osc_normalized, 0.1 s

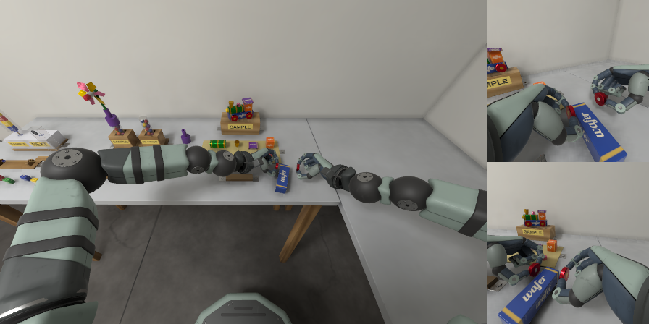R 509 -175 40, 26 71 -65, 96 -23 13, 13, tips 14 21 91, 15 56 92, 5 37 53, -8 36 48. L 521 -115 32, -14 -76 -63, -96 26 -10, 13, tips 14 -22 90, 15 -57 92, 6 -38 54, -8 -35 48. Base. Head 0 47. Camera 134 -2 473, 68 0 -73, 0 -100 0

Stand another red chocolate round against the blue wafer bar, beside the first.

[-0.005, -0.008, -0.014, 0.000, 0.000, 0.000, 1.00, 0.000, 0.000, 0.000, 0.000, 0.000, 0.000, 0.000, 0.000, 0.000, 0.000, 0.000, 0.000, 0.000, 0.000, 0.000, 0.000, 0.000, 0.000, 1.00, 0.000, 0.000, 0.000, 0.000, 0.000, 0.000, 0.000, 0.000, 0.000, 0.000, 0.000, 0.000, 0.000, 0.000, 0.000, 0.000, 0.000]
